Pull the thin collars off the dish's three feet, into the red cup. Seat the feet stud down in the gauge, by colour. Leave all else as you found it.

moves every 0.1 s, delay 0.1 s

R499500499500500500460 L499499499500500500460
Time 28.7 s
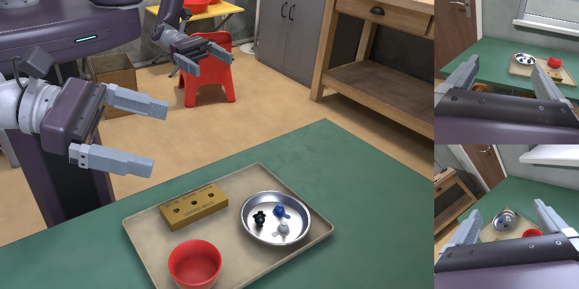C536 R480565340596529497492518402094e400488365 L498587452563507423422504437094e474525529

R500502500504500500460 L500499497505504496460
R503505502510501501460 L501499492513510490460
R505508503516503503482 L502499489523516481468
R506510503522504504500 L502499487530521472500
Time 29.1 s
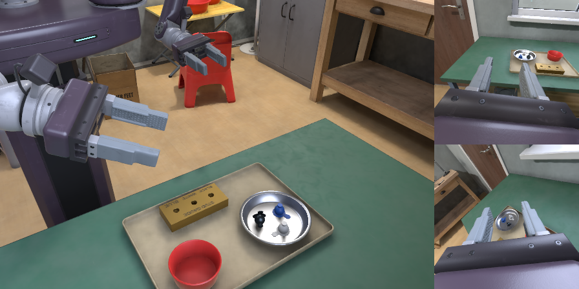C536 R481566341595530499491528404039e401489364 L498587450556511418418519446035e478522527

R506511503526505505500 L502498485532524466500
R506512504526505505500 L503498484530526464500
R507513505526506506500 L503498483528528463500
R508515506526506506500 L503498481525531462500
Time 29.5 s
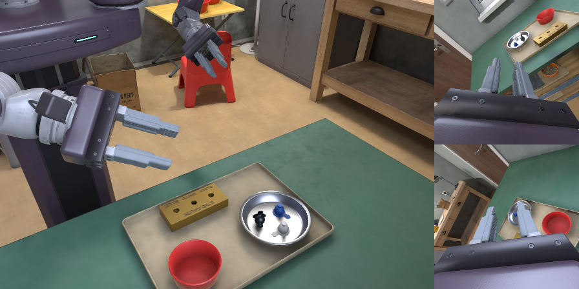C536 R484571342593535505482559421038e405490362 L499586444535527410431572495026e492509516

R509515506526507506500 L503498480522532461500
R509516506525507507500 L504498480520532461500
R509516507525507508500 L504498480517533461500
R508516506525507508500 L504498479515534460500
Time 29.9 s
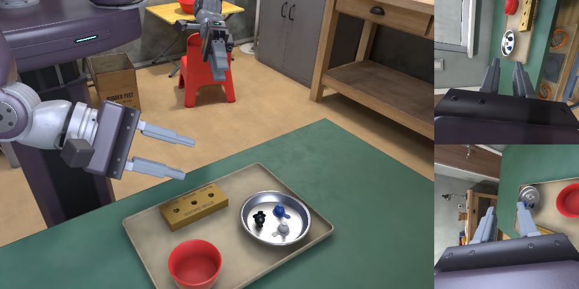C536 R489578345590541510469581450038e410494361 L501586435512542410489590541026e504496498

R508516506525508508500 L504498479513534460500
R508515507524509508500 L503498480511534460500
R509515507524509509500 L503497480509536460500
R509515507524510509500 L504497480507536460500
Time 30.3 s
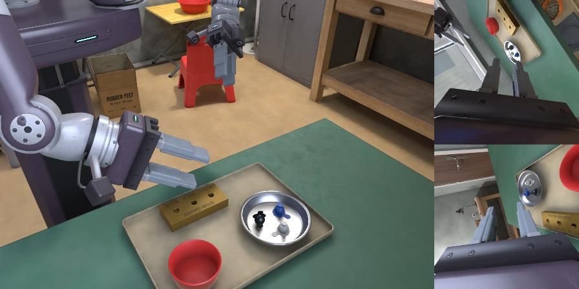C536 R493585348587547516455588486038e416498359 L503586427497555417560568543026e508487479

R509515507523510509500 L504498480506536460500
R508515507523511509500 L503498480505537461500
R508516507523511510500 L503498480504538462500
R508516507522512510500 L504497480502538462500
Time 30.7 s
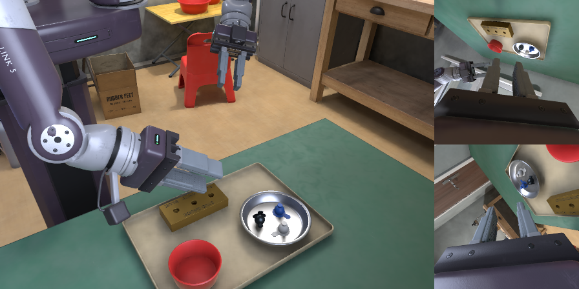C536 R498592350583551521445580523038e421502359 L505585418489566426598518501026e507480463

R509515506522512510500 L504497480501538462500
R509515507522513510500 L503498480501539463500
R509516507521513511500e506507501 L503498479501539463500e493491473
R508516507521513511500e512512502 L503498479501540463500
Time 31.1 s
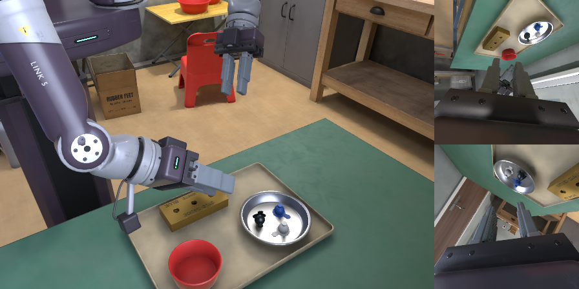C536 R503600354579557524442555560038e427508359 L507585408488575435573463443026e503474448

R509515506521514510500e511513502 L504498480500541464500e490494477
R509516507521515510500 L503498480500541465500e490494479
R510512506520515510500 L504497480500541465500e492494480
R509512506519515511500 L503498481500541466500
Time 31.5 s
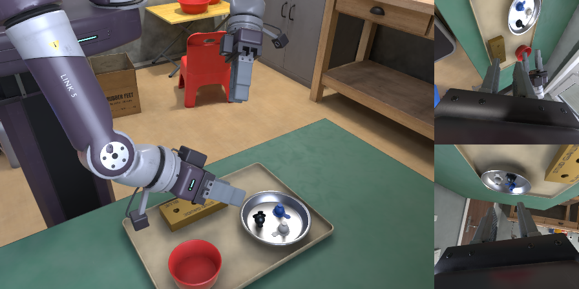C536 R507606356576560526449529581038e430513360 L509584400490580441513442419026e499472441

R510507505519516511500 L503497482501542466500
R509503505519517511500 L502497484501542466500
R508503505519517510500 L502498486502542467500
R507507504518517509500 L501498487503542468500
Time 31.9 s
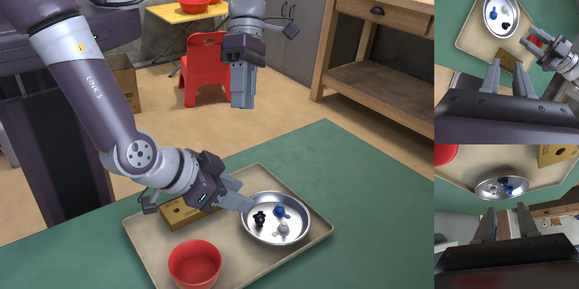C536 R511610358572564527468497595038e434516361 L511584393497584446440455434026e494470434

R506511503516516509500 L501498488503538471500
R505512503513513508500 L501498490503533476500
R505510503510511505500 L501498491502526481500
R504508502508509503500 L500498492502520485500
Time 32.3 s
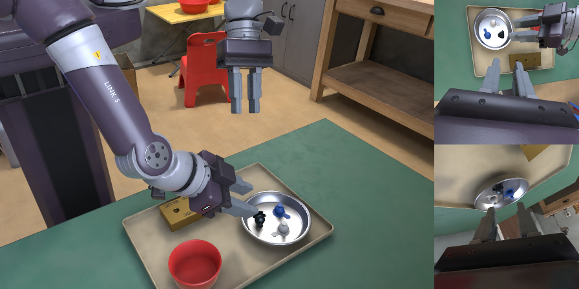C536 R514614359570567526490473596038e436520363 L512584388503587450404489475026e489470430

R503504501505505502500 L500499494501512491500
R500501501502502501500 L499499497500505496500
hold
L498499501500500500500
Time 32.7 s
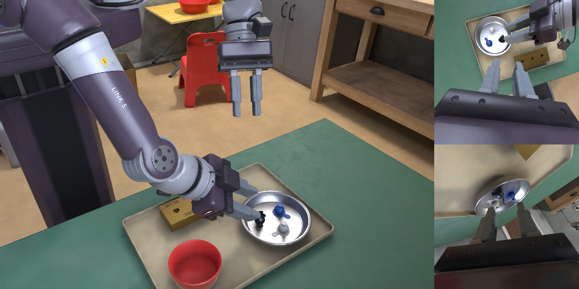C536 R516616360570567526497467594038e437523364 L512584386505587450401500490026e487470429

R499499500
hold
L499499500
hold
hold
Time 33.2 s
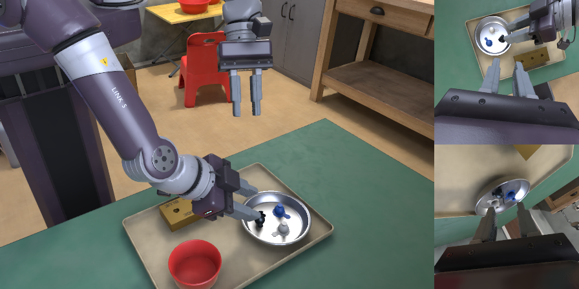C536 R516616359570567526497467594038e437523364 L512584386505587450401500490026e487470429

R497498501
hold
R498498500
hold
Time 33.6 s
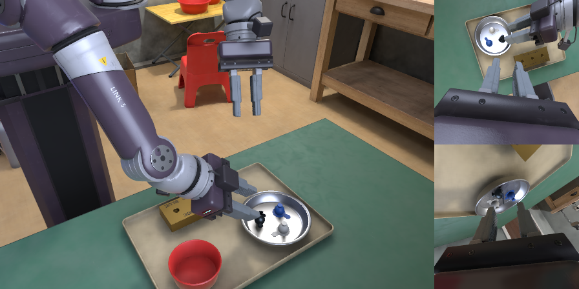C536 R515616360570567526497467594038e437523364 L512584386505587450401500490026e487470429

hold
R505504500500500500476
R510508500
R511510501
R509508501
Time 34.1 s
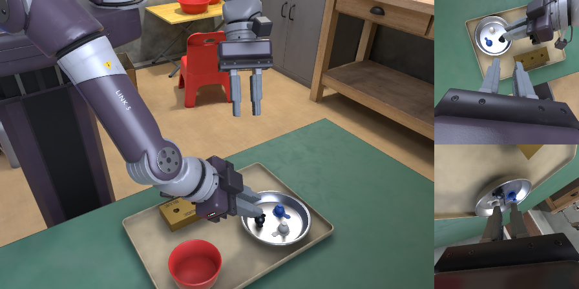C536 R518618359570567526497467594014e438526364 L512584386505587450401500490026e487470429

R507506502
R505504502
R502502502
hold
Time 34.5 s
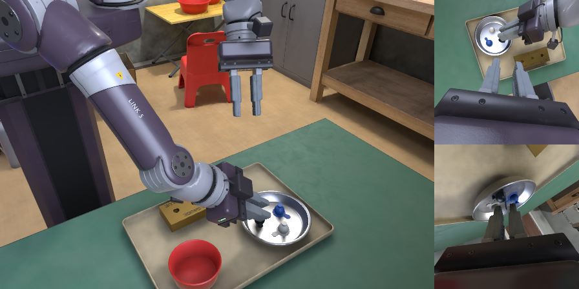C536 R522621360570567526497467594014e438532365 L512584386505587450401500490026e487470429

hold
hold
R498499500500500500486
hold
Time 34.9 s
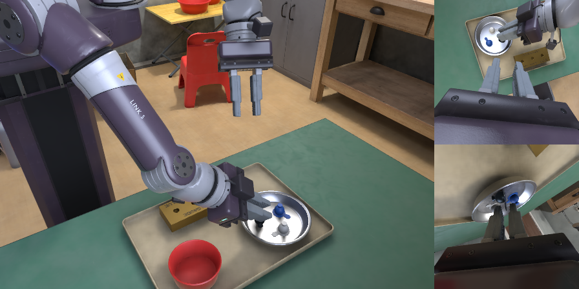C536 R522621360570567526497467594013e438532365 L512584386505587450401500490026e487470429

hold
hold
R499494500497497499500 L498499499500500502500
R499486500493491499500 L497499497500499507500
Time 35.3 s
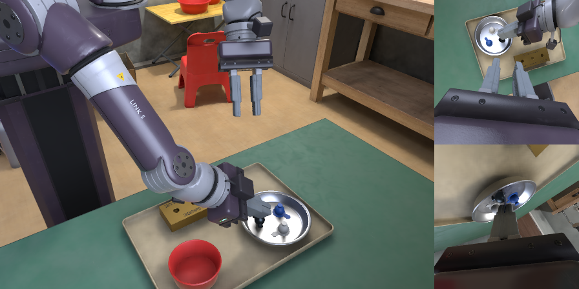C536 R522621360570567526497467594000e438532365 L512584386505587450401500490026e487470429

R496480501488484498500 L496500495499499511500
R492478503484479498500 L495501494499498513500
R487479506483477498500 L495501493499498515500
R484480508482476498500 L494501493499498517500
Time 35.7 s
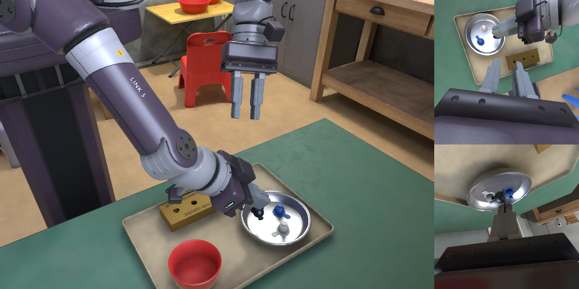C536 R520614361565570529474485595001e439525365 L511584384492586450402484488026e491471427

R481482508482476498500 L494501493499498518500
R480483509481475498500 L494501492499498519500
R480484509481475498500 L494501492499498519500
R480484509482475498500 L494502492499497518500
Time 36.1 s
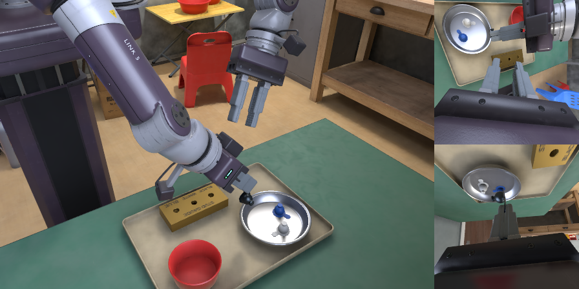C536 R513607364557577530443511581000e438513366 L509585381471581449410458486026e498476426

R480485509482475498500 L494501492499497518500
R480484509481475498500 L493501492499498519500
R479485510481476499500 L493501492499498519500
R480484509482476499500 L494501492499498518500
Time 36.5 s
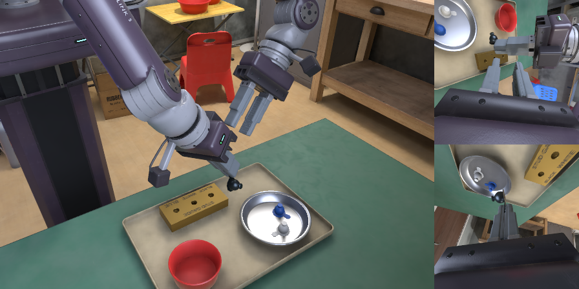C536 R506601367549583526420531551000e436501369 L507586377451570448425436483026e504485424

R480484509482475498500 L494502493499497518500
R479485509482475498500 L494502492499497518500
R480485509482476498500 L494501493499498516500
R481486509482477498500 L494500494499498514500
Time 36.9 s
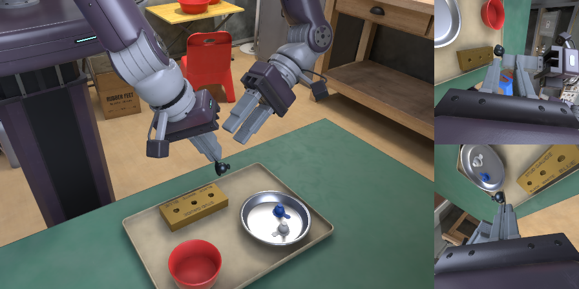C536 R498595371543588520410542512000e433491374 L505587374437555446445418481026e509496422

R482487507484479499500 L495500495499498512500
R485489506487483499500 L496500496499498510500
R490493504492489499500 L497500497500499507500
R494497502496495500500
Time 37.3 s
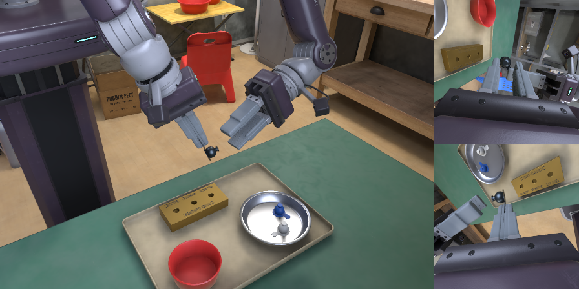C536 R492590374541590512412543478000e429483379 L504587372430544444460410480026e511504422

R497499501
hold
hold
hold
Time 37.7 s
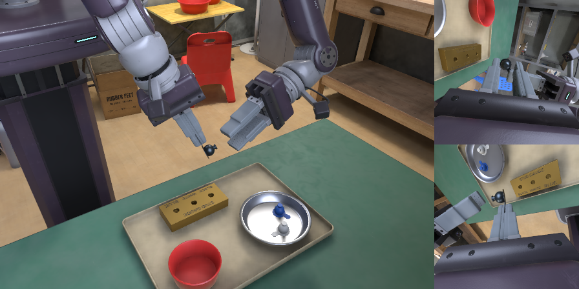C536 R491590374540591511413542475000e428482380 L504587372429543444462410480026e512506421

hold
L497499500
hold
L498498500
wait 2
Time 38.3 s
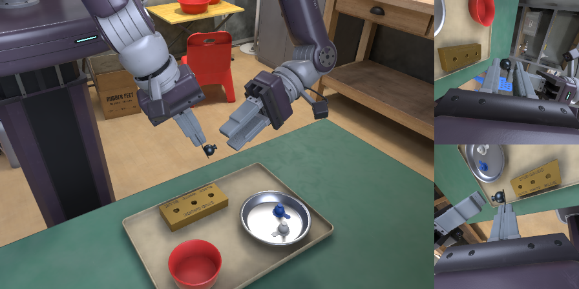C536 R491590374540591511413542475000e428482380 L503587372429543444462410480026e511505421

L494501499
L490503497
L488503495
L489503494
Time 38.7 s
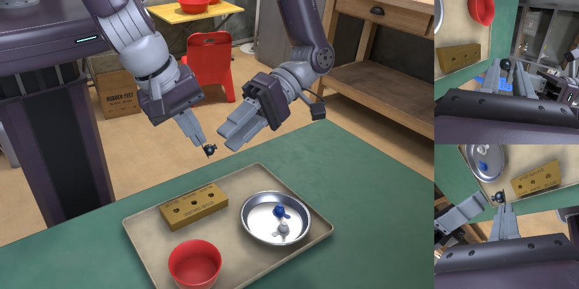C536 R491590374540591511413542475000e428482380 L502588371429543444461410480026e511505420

L491503495
L493502496
hold
hold
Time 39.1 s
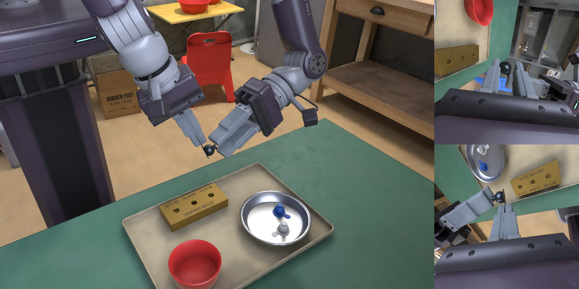C536 R491590374540591511413542475000e428482380 L498589369429543444462410480026e510506418

hold
L498499500500500500474
hold
hold
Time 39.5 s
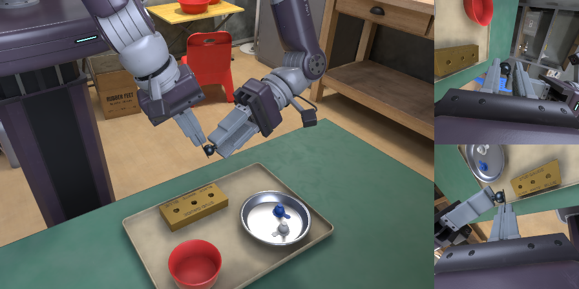C536 R491590374540591511413542475000e428481380 L498590369429543444462410480009e510506418

hold
R498499501
R495499501
R492499502
R489498503
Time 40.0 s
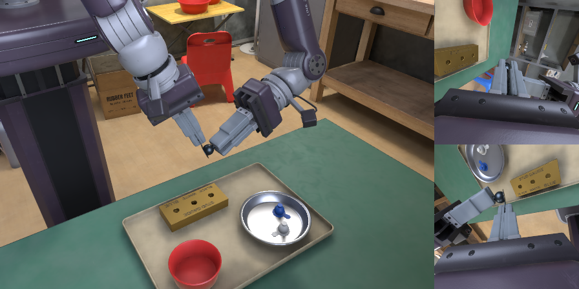C536 R491589374541591511413542476000e428481380 L498589369429542444462410480008e510506418

R484499502499497500500
R479499500498492500500
R482505489496487499500
R492513474495484499500
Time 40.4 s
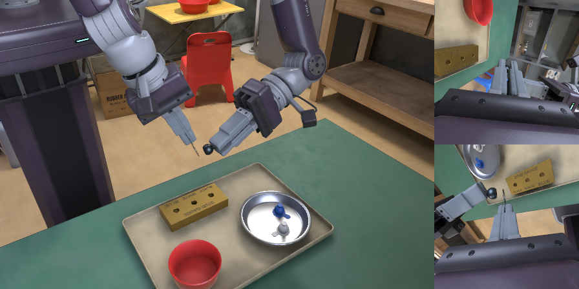C536 R486589374541591512414542470000e425480380 L498589369429543444462410480008e510506418

R501519462494482499500
R507521456493482499500
R508522455493482498500
R508522455493481498500
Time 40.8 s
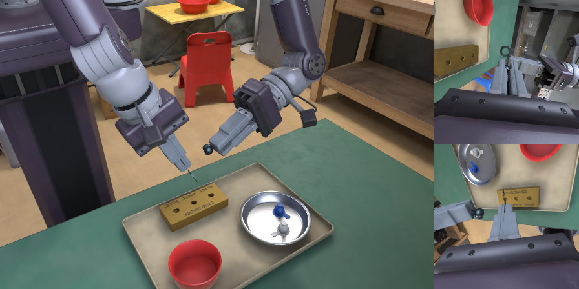C536 R485596360538591514425539447000e426488370 L498590369429543444462410480008e510506418

R507522456493481497500
R507525457493482497500
R506530466493485498500
R504536478494488498500
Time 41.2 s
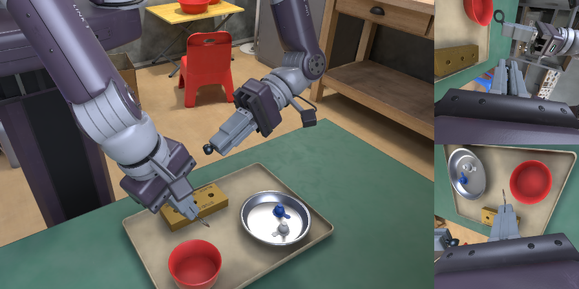C536 R488607342536592516444535425000e428502359 L498589369429543444462410480008e510506418

R502536490496492498500 L499499501
R500531497497495499500
R499521500498497499500
R499509500
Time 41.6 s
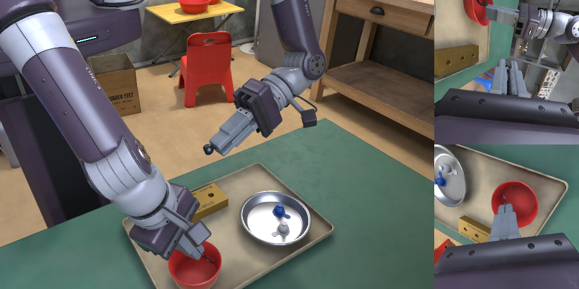C536 R490621336535592515455531416000e430518355 L498590369429543444462410480008e510506418

R499501500
hold
hold
R499499501500500499527
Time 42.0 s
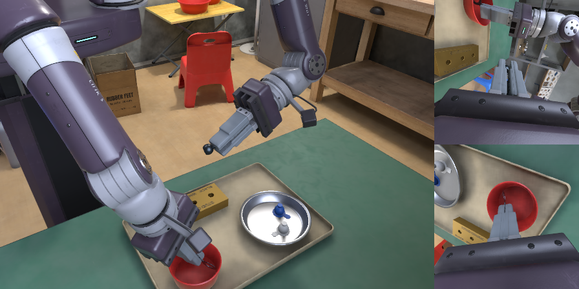C536 R490624336536592515456530416000e430520355 L498590369429543444462410480008e510506418

hold
R499499500500500500500
hold
R499492500502500498500 L499499500499498501500
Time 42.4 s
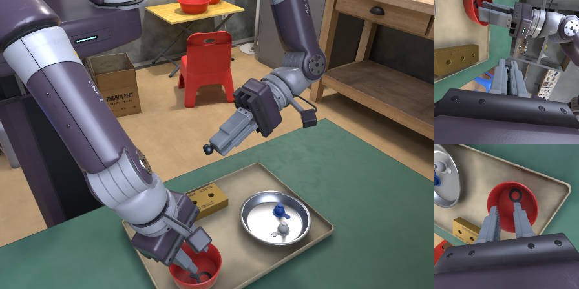C536 R490624336536592515456531415027e430520355 L498590369429543444462410480008e510506418

R499478501506501496500 L499500501497494503500
R497467505512503492500 L499500502495490504500
R496461512518504488500 L499500502493487505500
R495462520523504485500 L499500502493486506500
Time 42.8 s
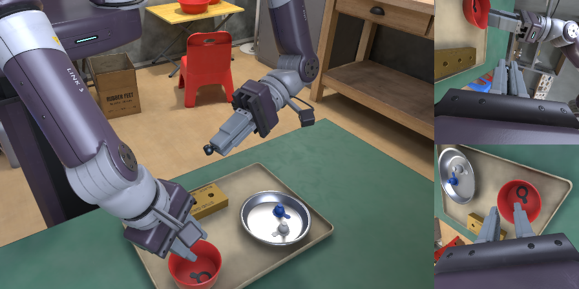C536 R490615337544587524457544421027e428515353 L498590369433536435468407481008e511507420

R495467525525505484500 L499500502492484507500
R494472528526505483500 L499500502492483507500
R494473530526505482500 L499501502492483508500
R494474530526505482500 L499501502492484508500
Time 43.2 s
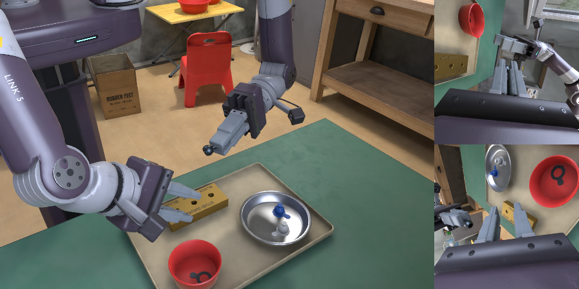C536 R488600349566558548468579448027e420511349 L498590370449520416483402487008e514513425

R495475529526505482500 L498501502492484507500
R498479527526505482500 L499500502492485506500
R503484523525505483500 L499500502493486506500
R507490517523505485500 L499500501494489505500
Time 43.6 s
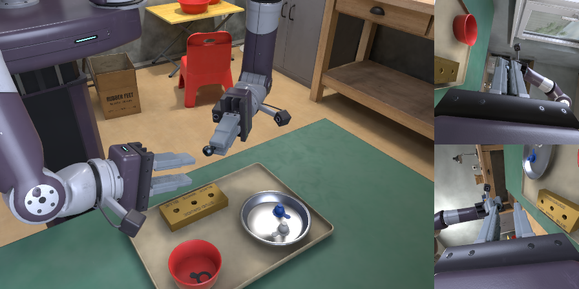C536 R487593359578526556485596477027e418516349 L499591370465507407494400494008e514518427

R509496513519504488500 L499500501495491504500
R507498508513502491500 L499500501497494503500
hold
R499499501 L498499500499499500500
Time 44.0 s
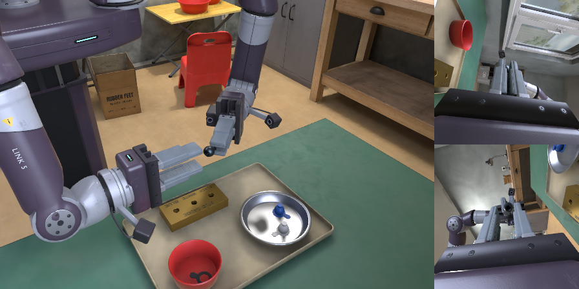C536 R491591364583501556499600500027e420528351 L499591371476500403500400500008e514523427

hold
L498499500500500500500
R502500502
R506501504
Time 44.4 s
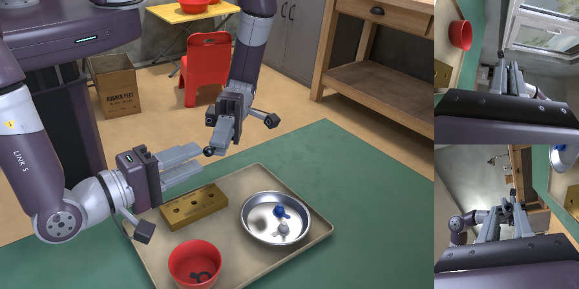C536 R491591364583500556500600500027e421529351 L498591371476500403500400500008e514524427

R509501506
R509501507
R508500506
R506499505
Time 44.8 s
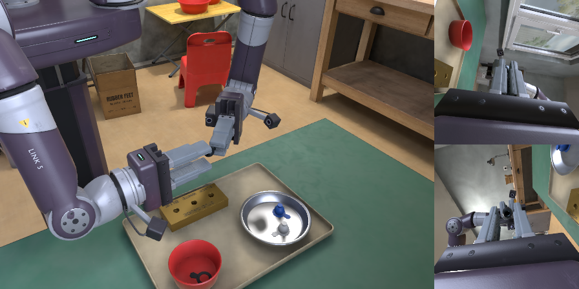C536 R495592366583500556500600500027e423531353 L499591371476500403500400500008e514524427

R503499504
R501499502
hold
hold
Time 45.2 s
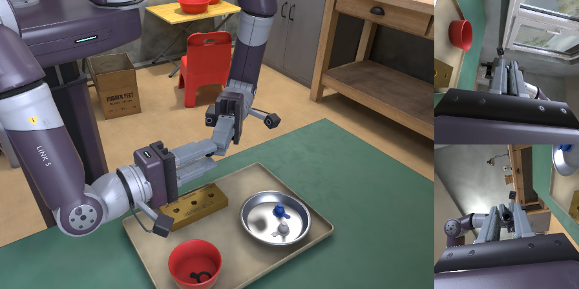C536 R497592367583500556500600500027e424531354 L499591371476500403500400500008e514524427

hold
R498499500500500500473
hold
hold
hold
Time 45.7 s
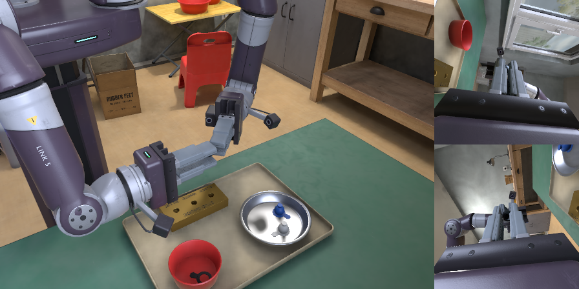C536 R497592367583500556500600500017e424531354 L499591370476500403500400500008e514524427

hold
hold
L499499500500500500518
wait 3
R497499499497499500500 L501499504501502496500
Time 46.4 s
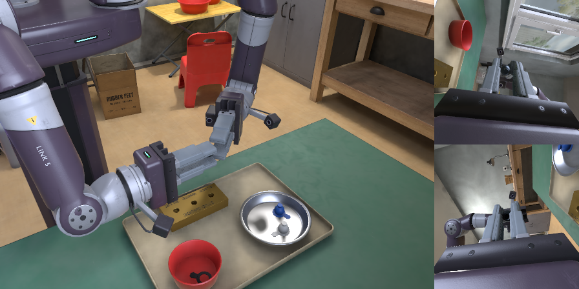C536 R497592367583500556500600500017e424531354 L499591370476500403500400500026e514524427

R495500495490495501500 L505499509503506490500
R494503495484491501500 L510500511505510484500
R495507498479489502500 L515503510507512480500
R496510502476488503500 L518506508508514478500
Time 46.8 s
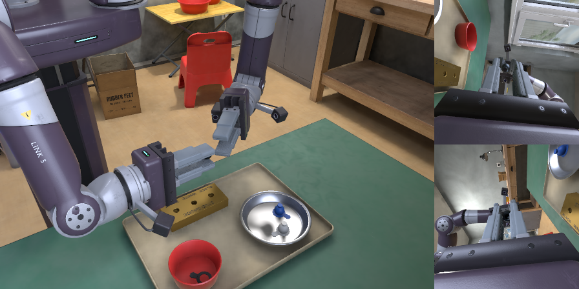C536 R496593366579508561499599488017e423528352 L501591373469507405487401497026e515520430

R498511504475487503500 L519508505508515476500
R499512505475486503500 L520508504508516476500
R499512506475486503500 L520509503509515476500
R498512507475487503500 L520509502509515476500
